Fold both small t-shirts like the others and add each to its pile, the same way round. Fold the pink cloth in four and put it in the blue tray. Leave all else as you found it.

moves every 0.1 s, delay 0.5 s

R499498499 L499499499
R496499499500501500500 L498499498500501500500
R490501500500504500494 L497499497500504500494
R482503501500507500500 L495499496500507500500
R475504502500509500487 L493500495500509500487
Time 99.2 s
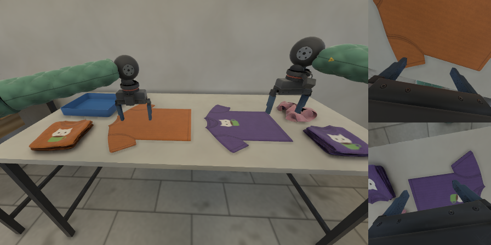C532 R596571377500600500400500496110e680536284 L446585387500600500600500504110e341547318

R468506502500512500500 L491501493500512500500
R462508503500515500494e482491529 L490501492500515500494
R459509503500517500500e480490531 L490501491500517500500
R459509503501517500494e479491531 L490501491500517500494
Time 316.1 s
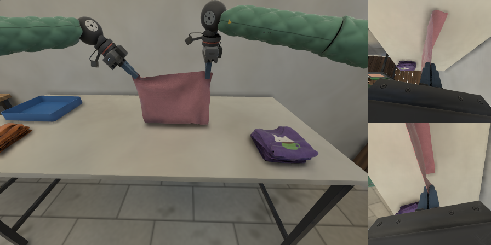C532 R524547408500599517501483599002e632515334 L447546408562577513501483598002e336511299

R501514479e506506498 L501514479
R501515479 L501515479499500501500
R500516479 L500516479
R500516479499500500500 L501516479499500500500
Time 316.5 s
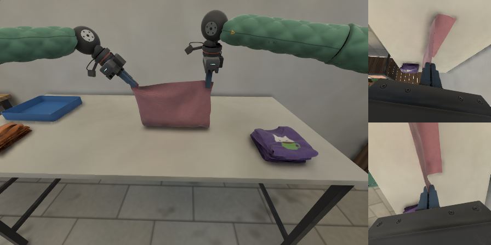C532 R524555398500599517501483599002e636517332 L447554399562577513501483598002e331514293

R501516479 L501516479
R501517479499500501500 L501516479499500500500
R501517480499500501500 L501516480e496506496
R501516480499500500500 L500516481499500500500e496505496
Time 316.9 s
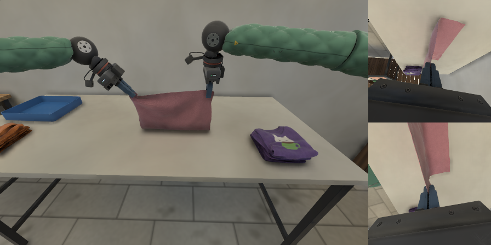C532 R524561390500599517501483599002e639519331 L447560391562578513501483599002e328516290

R501514482499500500500 L500514482
R501512485499500500500 L500511485
R501509490499500500500 L501508489499500500500
R501505493 L501506492
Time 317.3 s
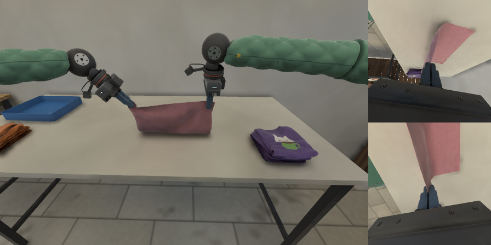C532 R523569382500599516501484599002e642522330 L447568382562578512501484599002e324520286

R501502496 L501503496
hold
L501498499
hold
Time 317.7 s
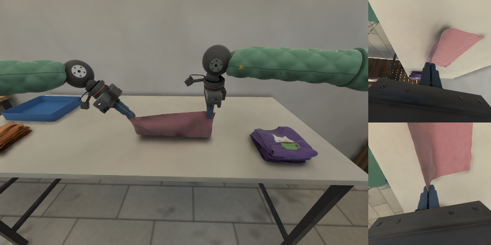C532 R523576374500599514501486599002e644525329 L447575375562578511501485599002e321522282

hold
hold
R500499499
hold
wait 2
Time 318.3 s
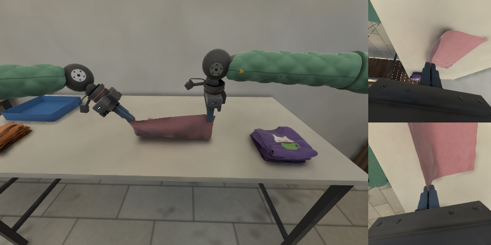C532 R523578373500599514501486599002e644526329 L447577373562578510501486599002e321523281

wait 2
R502499502499500500500 L501499503499500501500
R502499506498500500500e495501504 L501499507498500501500
R502499510496500500500e494501505 L502499510497500500500
R502499513496500500500 L503499513496500500500
R503500517495500500500 L503499517495500500500e514496523
R504501519494500500500 L504500519494500500500e516495525
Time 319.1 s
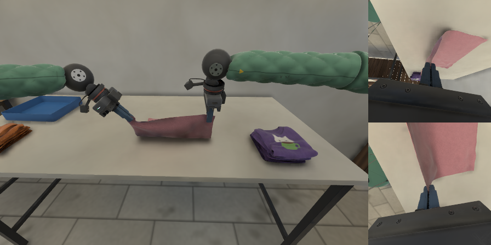C532 R523578373500599514501486599002e644526330 L447577373562578510501486599002e321523281

R504501521493499501500 L504501521493499500500
R503502521493499501500 L504502521493499500500
R503502521494500500500 L503501520494500500500
R503502521494500500500 L503501521494500500500
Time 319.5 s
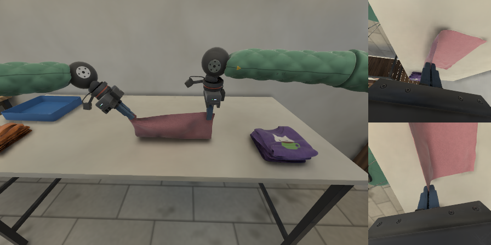C532 R524577377500600509501491600002e643526331 L447577378561579506501491600002e324522286

R503504521493500500500 L503503521493500501500
R503506520493500500500 L503505520493500501500e520502527
R504506520494500500500 L503506520494500500500e520502526
R504506519494500500500 L502507520494499500500
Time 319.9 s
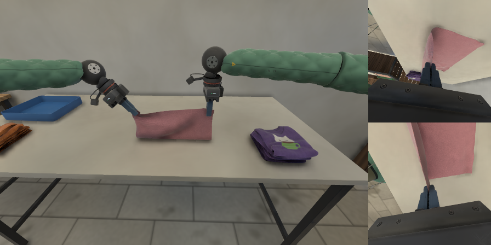C532 R525579387500600497501503600002e638529335 L448578388562579497501503600002e331521297

R503508518494500500500 L502508519494499500500
R503509519494500500500e482508513 L503509518494500500500e518517527
R503510519494500500500 L502509518493500500500e517524527
R502510518494500500500 L502510518493500500500e519522527
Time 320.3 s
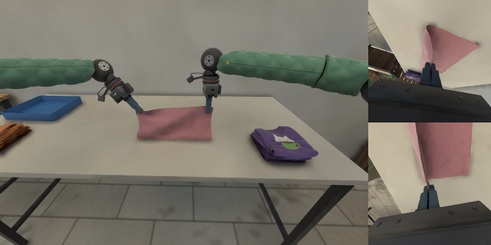C532 R526581397500599486501514599002e634531339 L449580398561578489501513599002e338521306

R503512517494500500500 L502512517494500500500
R503513516494500500500 L503513516494500501500
R504514514494500500500 L502514515494500501500e521522525
R503515514494500500500 L502514514494500500500e519527523
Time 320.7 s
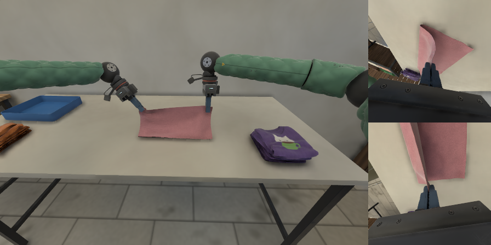C532 R527585405500598478501522598002e629533342 L450584406561577483501521598002e342524313

R502516514494500500500 L502516514494499500500e520527523
R502516513494500500500 L502516513494500500500e521522521
R502515510496500500500 L502514510496500500500e519523520
R502512507497500500500 L502511507497500500500e515526516
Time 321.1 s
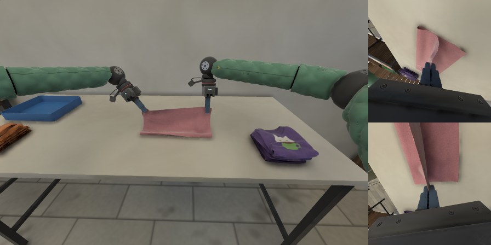C532 R528592413500595468501532595002e622538346 L451591414561575474501532595002e350533323

R501507504498500500500 L502508504498500500500e513522513
R501506503498500500500 L501506503498500500500e513514511
hold
hold
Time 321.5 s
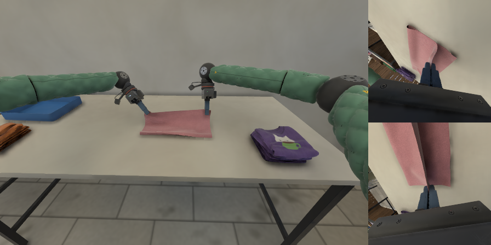C532 R529599419500591459501541591002e616543350 L451598420561572467501541591002e355541329

R501498499
hold
hold
R501500501499500500500 L500500501499500501500
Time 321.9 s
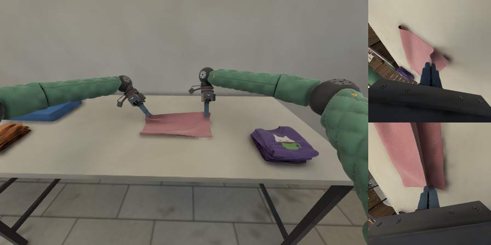C532 R529603422500590456501544590002e614545351 L451602423561571465501544590002e357545331

R501501502498500500500 L500501502498500501500
R502503503497500501500 L501503503497500500500
R502504503496500501500 L501504503496500500500
R502504504496500500500e482507508 L501504504495500500500
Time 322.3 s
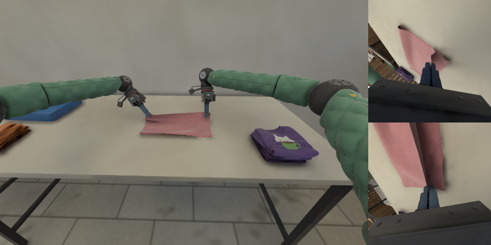C532 R529603422500590456501544590002e614545351 L451602423561571465501544590002e357545331

R501504503496500500500e480502508 L501504503496500500500e515518513
R501503502496500500500e481500507 L501503502497500500500e514521512
R501502501497500500500e483501507 L500502501497500500500e514518509
L500500500e512512509
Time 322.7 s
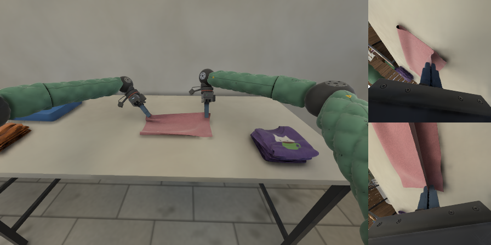C532 R529605424499588452501548588002e612547352 L451604425561569462501548588002e360547333

Le509509506
hold
hold
hold
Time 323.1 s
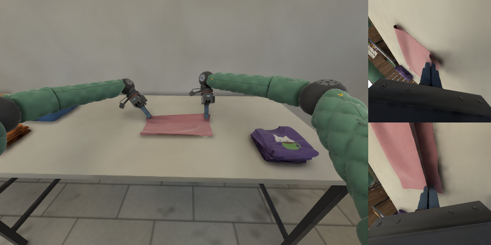C532 R530607425499585447501553585002e609546353 L452606426561567458501552585002e362551335

hold
R501498497500500500513 L501497497500500500513
R501496495500500500524 L501496495500500500524
R501495494 L500495495
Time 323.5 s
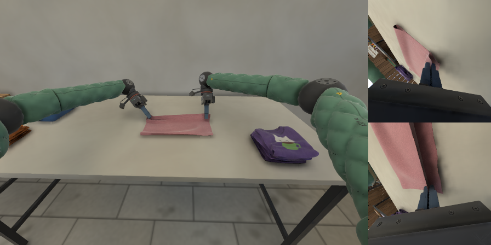C532 R530607425499585447501553585002e608545354 L451606426561567458501553585002e362553335

R501496495 L500495496
R501497499 L501497499
R501498504 L501498503
R500498508 L501497508
R500496511 L501495511
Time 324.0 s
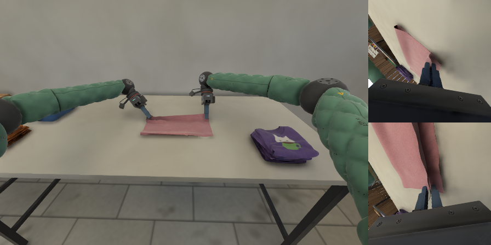C532 R530607424499585447501553585026e609545353 L451606425561567458501553585025e361553334

R501493515 L501493514
R501491516 L501492516
R501494509 L501494510
R500497502
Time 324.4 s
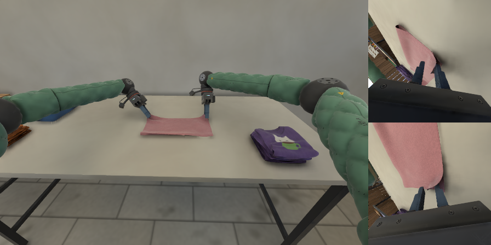C532 R530606425499585447501553585026e608545353 L451605426561567458501553585026e362553335

R501498499
hold
L501498499
R501497499500498501500e487500504 L501496499501502501500
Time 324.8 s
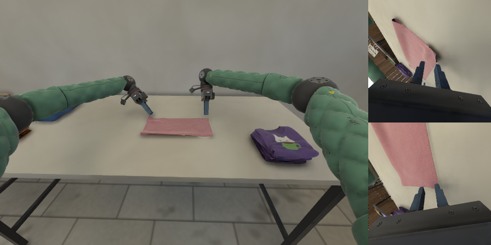C533 R530604431499585447501553585026e602544355 L451603433561567458501553585026e368553338

R500495499501496501500e486496504 L501494499503504501500
R500491499502494502500e487496504 L501491498505506501500
R500489499502492503500e487497504 L501489496506509501500
R501488499502490504500e489499503 L502488495507511502500
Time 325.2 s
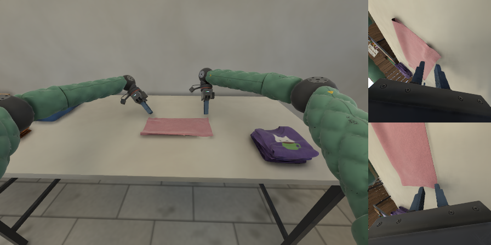C532 R530604432499585447501553585026e602544356 L451603433561567458501553585026e368553339

R500488499502489505500e489500503 L502487494508513502500e515493509
R500488499502488505500 L502488493509514502500e513492506
R499490498502488505500 L501490492509514502500e511494505
R499492498502488505500 L501492491509514502500
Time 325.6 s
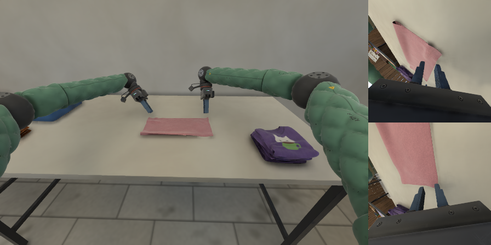C532 R530602432501586448494552585026e602541355 L451600432557570457507548587026e369551339

R499494499502488505503 L502494491509514502503
R498494499502488505500 L503494490509514502500
R497494498503487505500 L504494488509514502500
R497494497503488505500 L505494487509514502500
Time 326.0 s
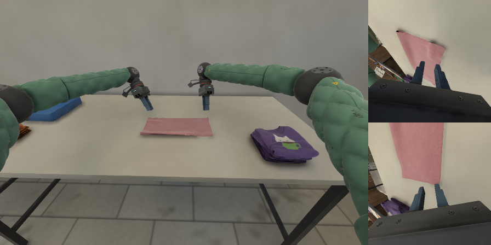C532 R529597432504587451475548584026e601537355 L452596430547577456523538590026e370546339

R496494498502488505500 L505494486509514502500e504494501
R495495498502488505500 L506495485509513502500
R494495498503488505500 L506495485509513502500
R495495498503488505500 L506496484509514502500
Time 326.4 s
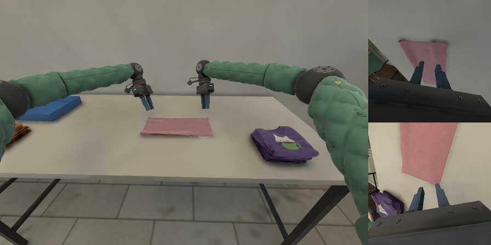C532 R528595432506589455457543579029e602536354 L453594426535584458541526587029e370542339

R495495498502488505503 L506495484509514502503
R494496498502488505500 L507495485509513502500
R494496498502487505500 L508496484509514502500
R494497497502488505500e492503503 L507497485509514502500e501495500
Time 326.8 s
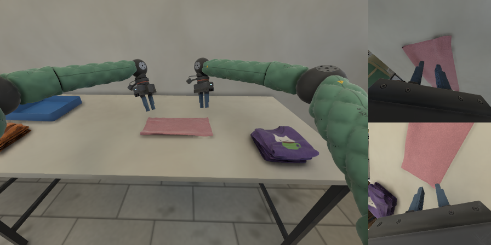C532 R526593431507591459439536571029e603536354 L455592420524590464558516580029e368537337

R493497497503488505500 L507497486509514502500
R492497497503488505500 L508497487509514502500
R492498498502488505500 L509499487508513502503
R491500498502488505503 L510500486509514502500
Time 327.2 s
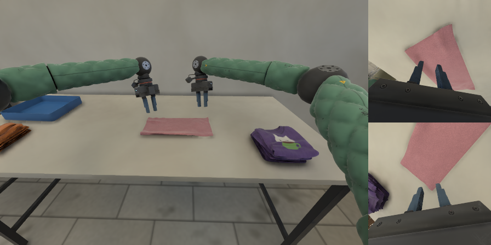C532 R523591431507593464423528557032e603536354 L458591413513596474575507565032e364534334

R489501497502488505500 L512500486509514502500
R487501496503488505500 L514500485509514502500
R486501496503488505500 L515501485509513502500
R484502497502488505500 L516502486509513502500e505499503
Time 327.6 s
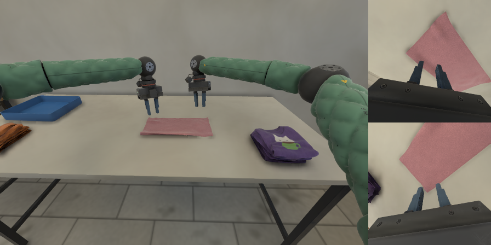C532 R520591430506595469412519542032e604535354 L461591408506599486588502548032e362531332

R484502497502488505500 L517502488509514501500e506499504
R484502497502488505500 L517502490509514501503
R485503497503488505503 L516503491508513502500
R483505496502490505500 L517505494507511502500
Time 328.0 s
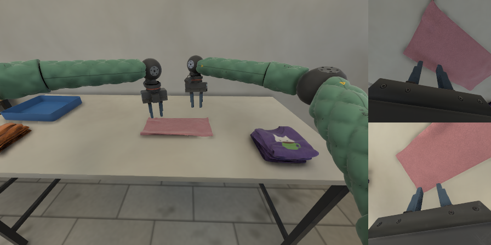C532 R515592429505596473405512528035e603537354 L466591402502600497595499531035e362530331

R481506496501493504500 L520506498506509501500
R477509496501496502500 L522509500
R474511496 L524511500
R476511497e475508508 L522512500500500500500e522508515
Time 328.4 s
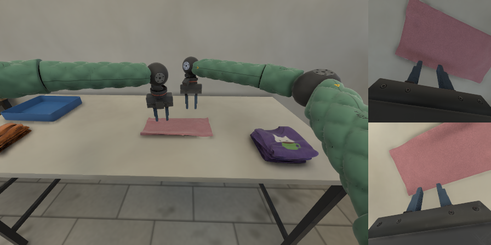C532 R507594428502597478400503508035e601539356 L474593397500599512600499508038e363528332

R481511498 L518511500e518506512
R487508498 L513508500
R491505497 L510505499
R496501498 L505501499
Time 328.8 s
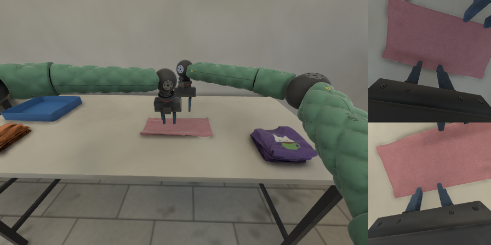C532 R497598427500598479400500500038e595542358 L483598397500598517600500500038e369530336

L502499499
hold
R500499499
hold
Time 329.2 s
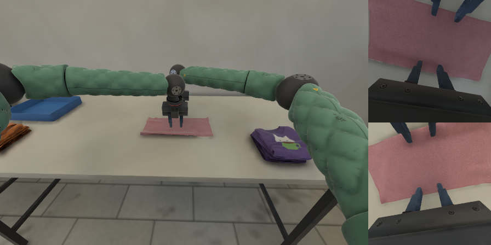C532 R490602426500598479400500501038e590543359 L490602397500599517600500500038e374530339

hold
R501502499 L500502499
R502506499 L500506499
R502509499 L500509499
R501509499 L500510499
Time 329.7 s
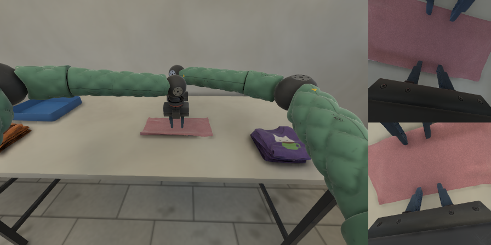C532 R489603426500598479400500501038e589544359 L490602398500598517600500500038e375530339

R501508498 L500509499
R501507498 L500508499
R501505498 L500506499
R500503499 L500504499
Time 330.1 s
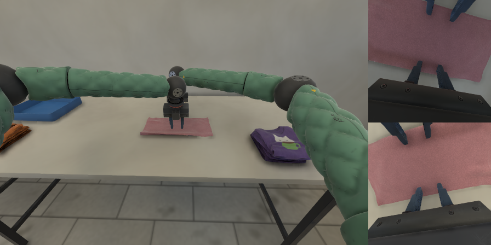C532 R490605426500598479400500501038e590545359 L490605398500598517600500500038e375532340

R500502499 L500502499
R500502499 L500501499
R501500499
L501499499
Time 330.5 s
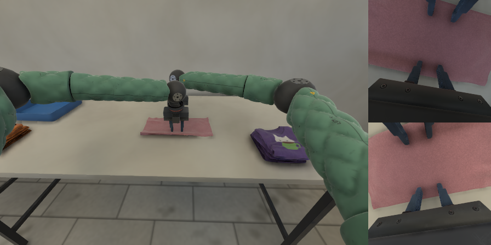C532 R490609426500598479400500501038e590547359 L490609398500598517600500500038e375534340

hold
hold
R500500499 L500500499
R500501499500500500494 L500501499500500500494
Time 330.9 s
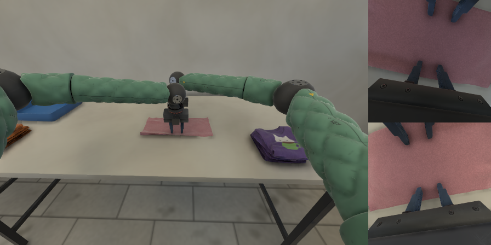C532 R490611426500598479400500501038e590548360 L490610398500599517600500500038e374535340

hold
hold
hold
R501501499500500500495 L501500500500500500495
hold
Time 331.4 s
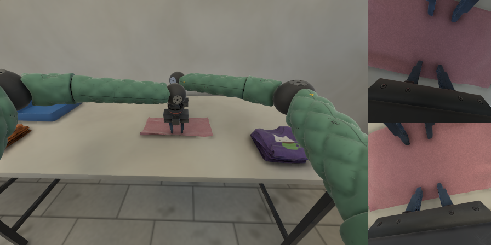C532 R490611426500598479400500501038e590548360 L490611398500598517600500500038e374535340

hold
R500501499500500500494 L500500499500500500494
hold
R501501498500500500494 L501500499500500500494
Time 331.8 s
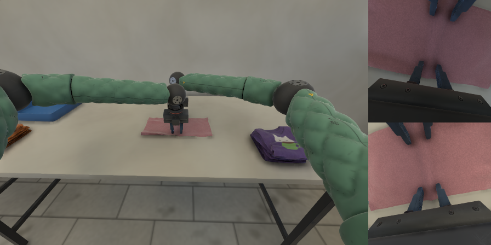C532 R490611426500598479400500501027e590548360 L490611398500599517600500500027e375535341

hold
hold
R500501499500500500494 L500500499501500500495
hold
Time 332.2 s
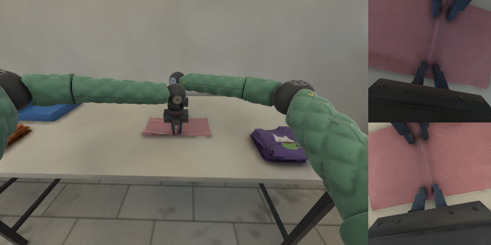C532 R490611427500598479400500501022e590548360 L490611398500599517600500500021e374536341

hold
hold
R501501499500500500497 L501500499500500500497
L501500499500500500497
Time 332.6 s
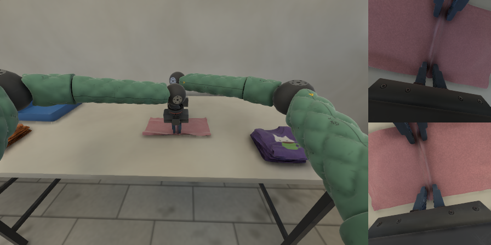C532 R490611426500598479400500501016e590548360 L490611398500599517600500500015e375536341

hold
hold
R501501499500500500495 L500500499500500500495
hold
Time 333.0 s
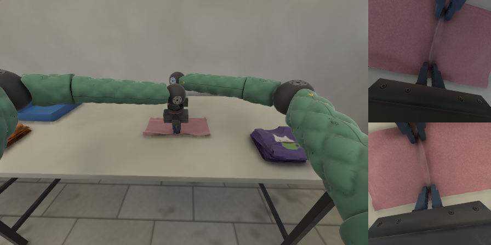C532 R490611426500598479400500501005e590548360 L490611398500598518600500500005e374535341

hold
hold
hold
hold
hold
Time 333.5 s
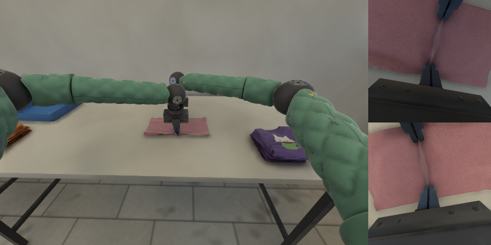C532 R490611426500598479400500501002e590548360 L490611398500598518600500500002e374536341

hold
R501499499 L501498499
R501496499 L501495499e504499502
R500492499 L500491499
R500488498 L500488498
R500486498 L501486498
R501485499 L501485499
R501484499 L500484500
R501483499 L500484499
R500483499 L501484499
